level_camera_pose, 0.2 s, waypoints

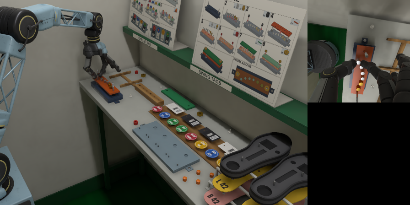R -297 696 1480, 0 100 0, 80 0 61, 9, tips 0 -18 176, 30 110 168, 0 14 179, -30 110 168. Base. Camera 783, 0 51 86, 100 1 0
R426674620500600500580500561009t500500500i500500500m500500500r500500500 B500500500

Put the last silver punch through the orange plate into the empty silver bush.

R426675620500600500580500561000t500503499m500494498r500499500
